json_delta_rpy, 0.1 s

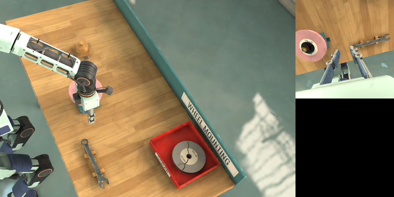R 380 -278 159, 1 0 -100, -11 -99 0, 40. Camera 108 -882 1324, 38 40 -83, 84 -53 13

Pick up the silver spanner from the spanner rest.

{"arm": {"position": {"x": -6.1, "y": -15.3, "z": -7.7}, "rotation": {"roll": 0.0, "pitch": 0.2, "yaw": 10.5}}}
